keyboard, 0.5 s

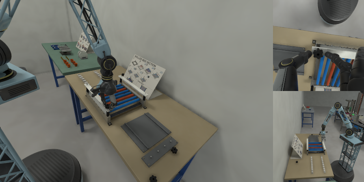R -124 520 637, 0 100 0, -70 0 72, 42, tips 0 -34 176, 30 123 158, 0 32 178, -30 125 157. Base. Camera 1519, 6 53 84, 99 -10 0

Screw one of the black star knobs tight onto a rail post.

> a1 f1 q4 x13 thumb 0 6 0 middle 0 -8 0
